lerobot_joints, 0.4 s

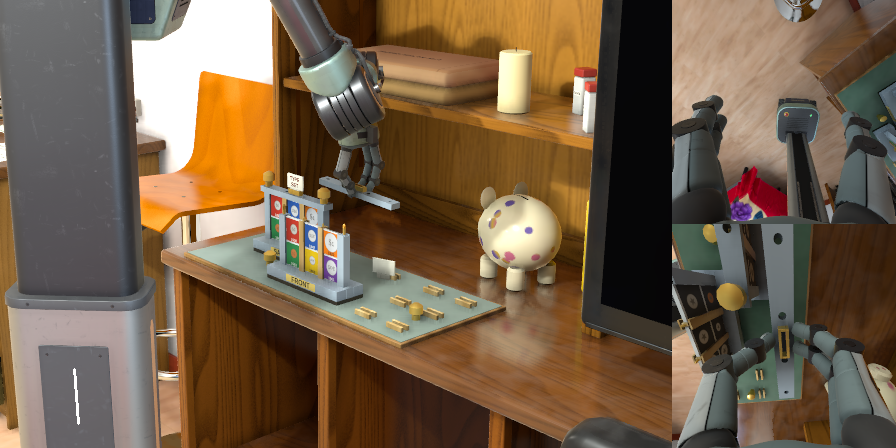R joints 1 28 95 28 -90 45, 446 -389 181, 10 0 -100, 73 -68 7, 17, tips 0 -18 145, 12 16 146, -12 16 146. L joints 37 -9 69 -8 -106 93, 599 163 285, 0 0 -100, 0 -100 0, 126, tips 0 75 145, 12 -74 147, -12 -74 147. Torso joints 945. Base. Camera -1648 -490 741, 95 7 -29, 7 -100 0
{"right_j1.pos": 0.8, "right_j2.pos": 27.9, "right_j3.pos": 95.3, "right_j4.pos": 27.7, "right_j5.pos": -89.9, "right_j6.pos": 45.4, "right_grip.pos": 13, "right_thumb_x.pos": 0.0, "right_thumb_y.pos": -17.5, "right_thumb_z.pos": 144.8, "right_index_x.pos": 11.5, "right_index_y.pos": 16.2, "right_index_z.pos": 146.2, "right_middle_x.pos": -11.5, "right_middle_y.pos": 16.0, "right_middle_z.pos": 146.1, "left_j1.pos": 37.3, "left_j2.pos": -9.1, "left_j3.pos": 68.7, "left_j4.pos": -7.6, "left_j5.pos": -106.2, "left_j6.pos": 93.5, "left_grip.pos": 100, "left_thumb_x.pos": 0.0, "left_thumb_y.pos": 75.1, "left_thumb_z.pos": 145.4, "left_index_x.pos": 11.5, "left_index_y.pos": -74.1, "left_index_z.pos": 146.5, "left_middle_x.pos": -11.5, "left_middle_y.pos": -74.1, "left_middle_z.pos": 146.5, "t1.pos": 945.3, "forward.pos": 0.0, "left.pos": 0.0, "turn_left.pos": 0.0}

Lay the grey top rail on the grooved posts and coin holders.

{"right_j1.pos": -9.6, "right_j2.pos": 26.8, "right_j3.pos": 113.6, "right_j4.pos": 25.5, "right_j5.pos": -97.5, "right_j6.pos": 55.0, "right_grip.pos": 2, "right_thumb_x.pos": 0.0, "right_thumb_y.pos": 13.0, "right_thumb_z.pos": 128.1, "right_index_x.pos": 11.5, "right_index_y.pos": -6.8, "right_index_z.pos": 136.2, "right_middle_x.pos": -11.5, "right_middle_y.pos": -7.0, "right_middle_z.pos": 135.4, "left_j1.pos": 37.3, "left_j2.pos": -9.1, "left_j3.pos": 68.6, "left_j4.pos": -7.6, "left_j5.pos": -106.2, "left_j6.pos": 93.5, "left_grip.pos": 100, "left_thumb_x.pos": 0.0, "left_thumb_y.pos": 75.2, "left_thumb_z.pos": 145.4, "left_index_x.pos": 11.5, "left_index_y.pos": -74.1, "left_index_z.pos": 146.5, "left_middle_x.pos": -11.5, "left_middle_y.pos": -74.1, "left_middle_z.pos": 146.5, "t1.pos": 945.2, "forward.pos": 0.0, "left.pos": 0.1, "turn_left.pos": 0.0}
